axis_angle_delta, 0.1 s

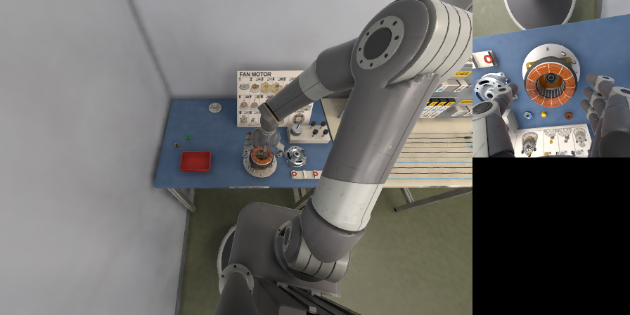R 452 141 115, 0 -1 -100, -4 100 -1, 128, tips 0 -77 176, 30 74 178, 0 75 178, -30 74 178. Base. Camera 3 170 874, 46 10 -88, 21 -98 0

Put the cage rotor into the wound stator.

position: 0.0 0.0 1.0; rotation: 0.10 0.98 -0.18 0.2; gripper: 12.8; thumb: 0.0 -0.1 0.0; index: 0.0 0.1 0.0; middle: 0.0 0.0 0.0; ring: 0.0 0.1 0.0
